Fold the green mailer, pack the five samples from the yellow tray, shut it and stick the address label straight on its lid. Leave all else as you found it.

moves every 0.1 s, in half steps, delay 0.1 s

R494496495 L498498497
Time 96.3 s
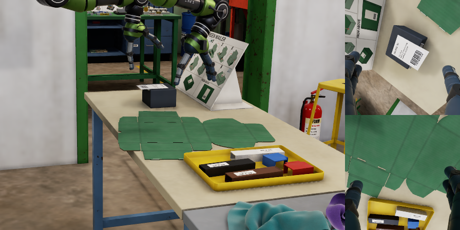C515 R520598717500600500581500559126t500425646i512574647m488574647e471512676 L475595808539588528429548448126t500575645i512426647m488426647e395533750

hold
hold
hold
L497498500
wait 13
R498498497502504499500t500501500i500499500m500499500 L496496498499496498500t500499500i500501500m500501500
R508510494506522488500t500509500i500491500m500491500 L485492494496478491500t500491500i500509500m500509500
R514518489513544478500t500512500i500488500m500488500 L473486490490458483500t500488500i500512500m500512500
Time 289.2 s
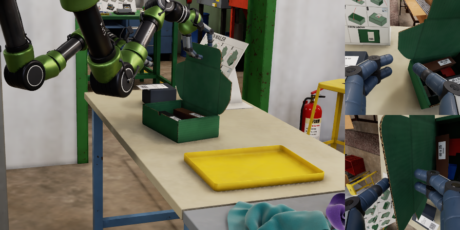C515 R527578738545585527427553456038t500472646i512527647m488527647e458585649 L479595771586547520523499403032t500525645i512477646m488476647e381596709

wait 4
R499498496
hold
hold
Rt500505500i500495500m500495500
hold
Rt500505500i500494500m500494500
Rt500505500i500494500m500494500
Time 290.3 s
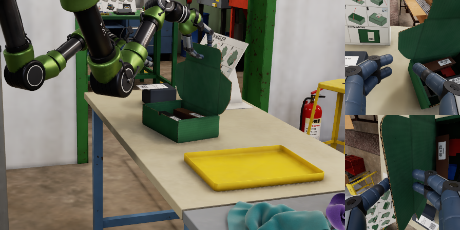C515 R527577738545585528427553456028t500477646i512522647m488522647e458585649 L479595771586547520523500403032t500525645i512477646m488476647e381596709

Rt500505500i500494500m500494500
Rt500505500i500494500m500494500
Rt500505500i500494500m500494500
Rt500505500i500494500m500494500
Rt500505500i500494500m500494500
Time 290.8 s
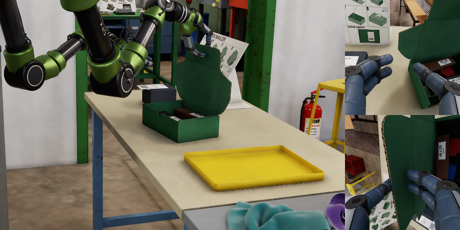C515 R527577738545585528427553456012t500484646i512513647m488513647e458585649 L479595771586547520523500403032t500525645i512477646m488476647e381596709

Rt500506500i500494500m500494500
Rt500506500i500494500m500494500
Rt500501499i500498499m500499499
Rt500508496i500493497m500493497
Rt500516492i500488494m500488494
Rt500521489i500483492m500484492
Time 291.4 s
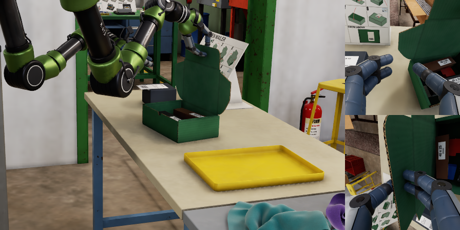C515 R527578738545585527427553456003t500489645i512509647m488509647e458585649 L479595771586547520523499403032t500525645i512477646m488476647e381596709

Rm500484492
hold
Ri500484492
hold
hold
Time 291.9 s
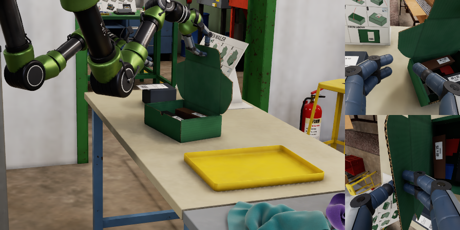C515 R527578738545585527427553456000t500491644i512508646m488508646e458585649 L479595771586547520523499403032t500525645i512477646m488476647e381596709

R488500491508500487500
R478504484514502475500
R469510478519502468500
R469512478520500467500
R470516480520500467500
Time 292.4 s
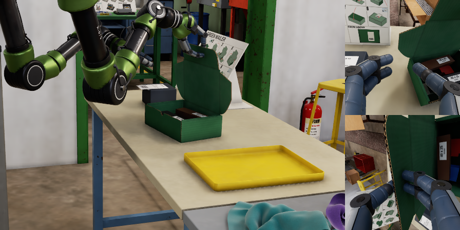C515 R523579736558574534436567462000t500491644i512508646m488508646e452591640 L478595771586547520523499403032t500525645i512477646m488476647e381596709

R474522482519500468500
R475528484519500466500
R479534486521500464500
R483542488521500464500
R487544490521500464500i500488495m500488495
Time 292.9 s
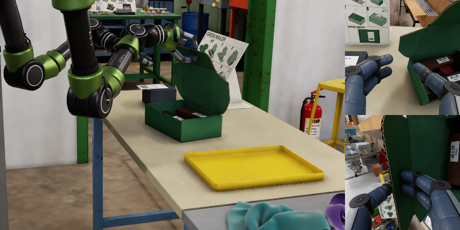C515 R519581733573553543454585473000t500489645i512505645m488505645e446596628 L478595771586547520523500403032t500525645i512477646m488476647e381596709

R491548492521500462500
R495550494521500462500i500491497m500491497
R500550497521500462500
R503546498522500463500
R504544499522500463500t500520490i500489494m500489495
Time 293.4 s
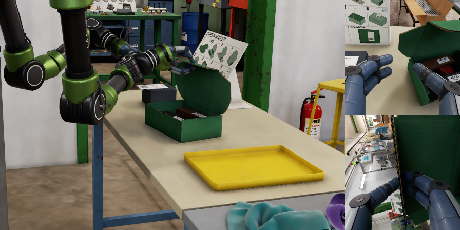C515 R517589732584523550480597488000t500490644i512505646m488505645e442598620 L478595771586547520523499403032t500525645i512477646m488476647e381596709

R504540499521500464500
R503528500515500474500
hold
hold
hold
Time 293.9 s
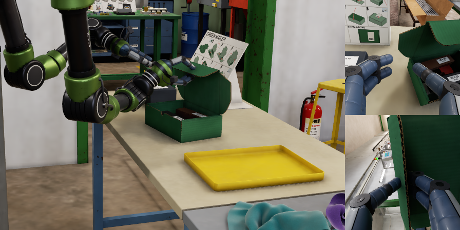C515 R517594732586500551500600500000t500491644i512505646m488505646e444597622 L479595771586547520523500403032t500525645i512477646m488476647e381596709

hold
R499498498500500500500
hold
hold
hold
Rt500516492i500488494
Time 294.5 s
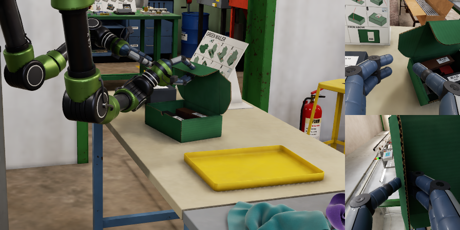C515 R517593732586499551501600500000t500491644i512506646m488506646e444597622 L479595771586547520523500403032t500525645i512477646m488476647e381596709

Rt500507497i500495498m500495498
Rt500499500i500501500m500501500
Rt500498500i500502500m500502500
Rt500498500i500503500m500503500
R502502499t500498499i500504500m500504500
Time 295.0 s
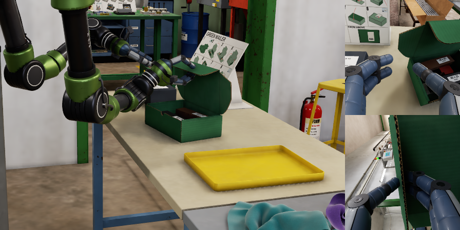C515 R517593732586499552501600500003t500487645i512507646m488507646e444597622 L479595771586547520523500403032t500525645i512477646m488476647e381596709

Rt500492499i500512500m500512500
Rt500487500i500515501m500515501
Rt500487501
Rt500490500
Rt500495500i500503500m500503500
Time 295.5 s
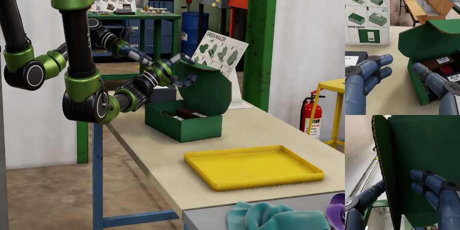C515 R517594732586500551500600500037t500468645i512522647m488522647e444597622 L479595771586547520523500403032t500525645i512477646m488476647e381596709

Rt500499500
Rt500502500
Rt500504500
Rt500505500
R488490491t500506500
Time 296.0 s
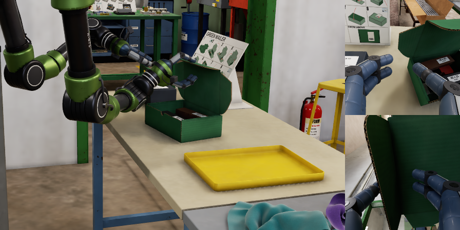C515 R517594732586500551500600500040t500467646i512524647m488524647e444597622 L478595771586547520523500403032t500525645i512477646m488476647e381596709

R474474482t500507500
R460460473498500501500t500507499
R454452469
R461456462487496500500
R473464450474494499500t500502500
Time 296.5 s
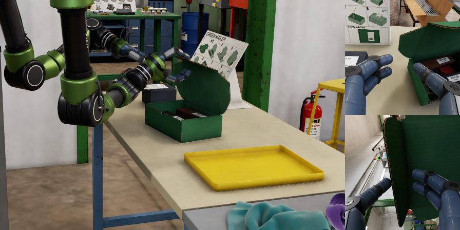C515 R511587728586501551500600499032t500474645i512524647m488524647e441598617 L479595771586547520523500403032t500525645i512477646m488476647e381596709

R491478437456488495500
R504488425440484493500
R513496418430480487500t500500501
R517498415425478483500
R515500429437480482500
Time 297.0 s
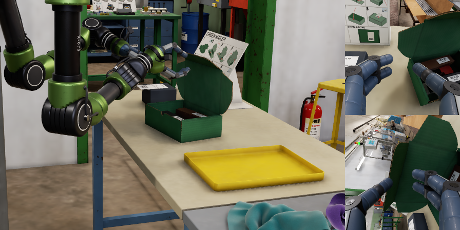C515 R510584714581519556506592460031t500475646i512524647m488524647e436599598 L479595771586547520523500403032t500525645i512477646m488476647e381596709

R514502449452484486500
R512506466467488490500
R514504475474490489500
R512504476476490491500
R515502474474490489500
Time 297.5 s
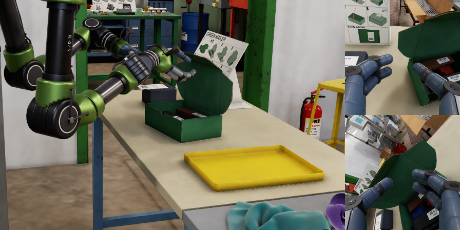C515 R514585704577529556520572434031t500475646i512524647m488524647e429598589 L479595771586547520523500403032t500525645i512477646m488476647e381596709

R530510463462484483500
R547514452449476476500
R562520449441466471500
R568522451440458470500
R571524465444450469500
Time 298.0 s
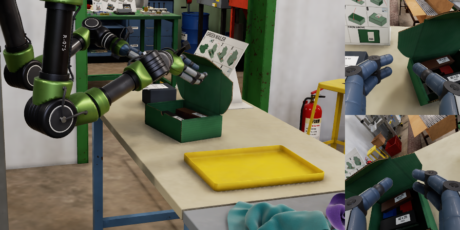C515 R524589695572537559546538420031t500475646i512524647m488524647e427598596 L479595771586547520523500403032t500525645i512477646m488476647e381596709

R573526478450442470500
R573526491456436475500
R569522499462434479500
R548514501473452488500
R524506499485474494500
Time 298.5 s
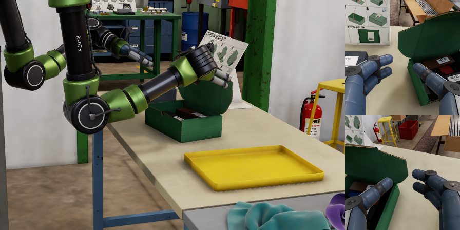C515 R539595693550545573582502443031t500475646i512524647m488524647e451598610 L479595771586547520523500403032t500525645i512477646m488476647e381596709

hold
hold
hold
hold
hold
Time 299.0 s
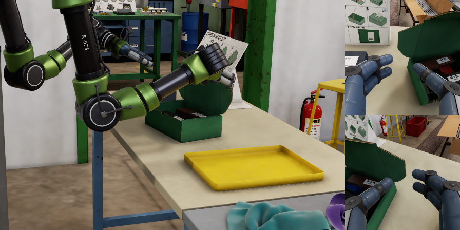C515 R540595693548547574584500446031t500475646i512524647m488524647e453598610 L478595771586547520523500403032t500525645i512477646m488476647e381596709

R498500501
R498500501
hold
hold
hold
R507498502 L533498518500510500500
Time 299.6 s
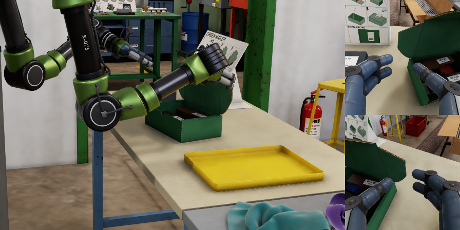C515 R540595693548547574584500446031t500475646i512524647m488524647e453598611 L479595771586547520523500403032t500525645i512477646m488476647e381596709

R516500508500498500500 L568500537500520500500
R524506519500494500500 L591506545500526500500
R530514533500490500500 L592514536500526500500
R529522546500486500500 L583522521500524500500
R528528554500482500500 L575524507502522499500
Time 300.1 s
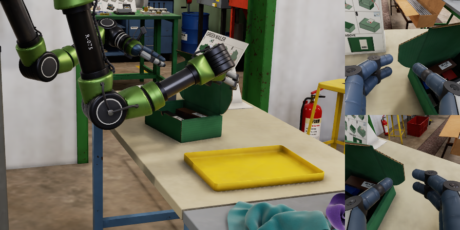C515 R544596697546547575585500448031t500475646i512524647m488524647e458597613 L492596777588547508510499400032t500525645i512477646m488476647e392590722

R521526552500484500500 L561524495502516499500
R513520548500488500500 L549520488500512500500
R502512539 L537514482
R495506534 L526506481
R493504520 L515502484
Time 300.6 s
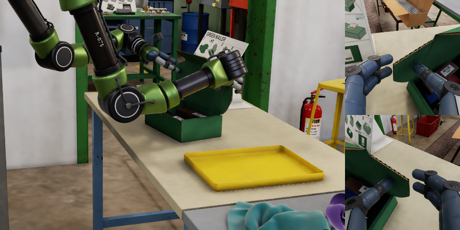C515 R548602709538547580590500457031t500475646i512524647m488524647e467593619 L507602776588547497497499400032t500525645i512477646m488476647e402583730

Rt500500499
hold
hold
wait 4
R498496497
L499496498
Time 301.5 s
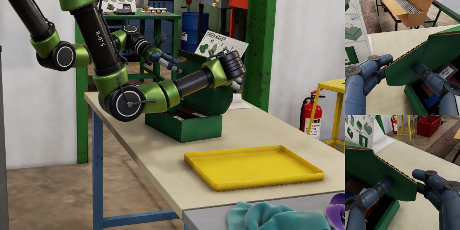C515 R548602711538547580590500457031t500475645i512524647m488524647e467593619 L508602775588547497497499400032t500525645i512477646m488476647e402583729

hold
hold
hold
R496500498t500503501i500496500m500496500 L495498496t500496500i500504500m500505500
R492500496t500504501i500495500m500495500 L492498496t500495500m500506500
R491498494t500504500i500495500m500495500 L491500494t500495500i500504500m500506500
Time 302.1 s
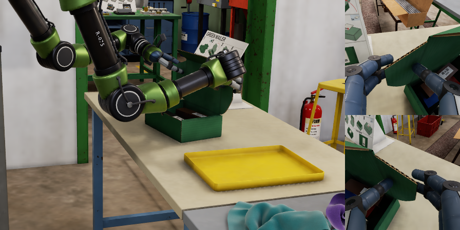C515 R547602710538547580590500457027t500477646i512521647m488521647e467593619 L508602775588547497497499400026t500522645i512479646m488479647e402584729

R491498494t500499500i500495500m500495500 L491498494t500495500i500504500m500501499
R492498493i500495500m500500499 L490500493t500495500i500504500
R491498494i500495500m500501500 L491498494t500501500i500504500
R491498494i500495500 L491498494i500505500
R491498494i500495500 L491498494t500502500
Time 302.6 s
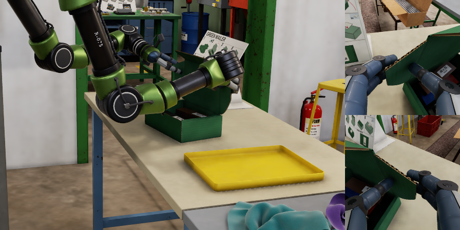C515 R546602709538547580590500457024t500477646i512515647m488520647e465594618 L506602774588547497497499400020t500519646i512484646m488479646e401584728

R489498496i500495500 L490498493i500505500
R486498495i500495500 L489498488i500505500
R484498495i500495500 L488498487i500505500
R484498495i500494500 L488498487i500505500m500500501
R488498494t500509497i500495497m500493497 Li500505500m500500501
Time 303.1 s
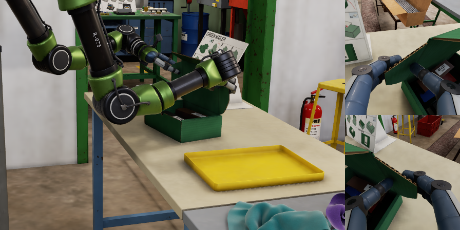C515 R543602709538547580590500457021t500476646i512507647m488521647e463595617 L504602772588547497497499400018t500520646i512491647m488479646e399586726

Rt500517494i500491495m500487496 Lt500497499i500502499m500502499
Rt500521491i500488493m500483494 Lt500491497i500505497m500506497
Rt500513494i500492495m500487495 Lt500489496i500506496m500508497
Rt500511495i500490494m500488495 Lt500490496i500507497m500508498
Rt500510496 Lt500491496i500507497m500509498
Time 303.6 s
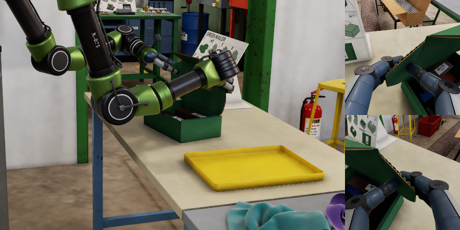C515 R542602708537547580590500457003t500487642i512502644m488513645e462595617 L504602772588547497497499400008t500514643i512496645m488482645e399586726

R499498498t500512496i500488494m500488496 Lt500490495i500508496m500509497
Rm500489496 Lt500489495i500509495m500510496
Ri500488494 Lt500487495i500511495m500510496
Lt500488495i500511494m500510496
Rt500513495i500487493m500489496 Lt500487495i500512494m500511496
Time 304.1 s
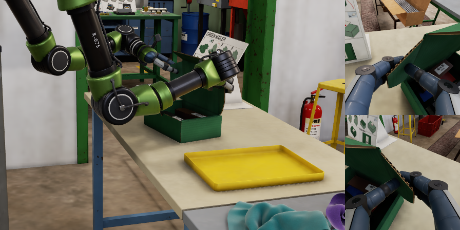C515 R542602708537547580591500458002t500487643i512501644m488511644e463595617 L504602771588547497497499400003t500511642i512497644m488486645e399586726

Li500513494
hold
Ri500486493 Lt500486494
L499498498
R492500499 L496498491500496500500
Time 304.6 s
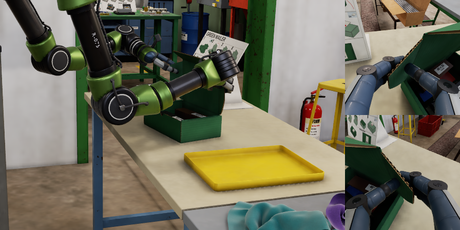C515 R542602708537547580590500457001t500488643i512501644m488510645e463595617 L504602771588547497497499400002t500511643i512498645m488487644e399586726

R481500502500504500500i500485492 L493498480500492500500
R472500506500514500500 L494498472502482499500i500514493m500510496
R467500510500526500500 L495496466502470499500
R468498514500536500500i500483491m500489496 L499496466500462500500t500489495i500516491m500511496
R469498516500542500500t500510496i500481489 L500496467500458500500t500491497i500518490m500512496
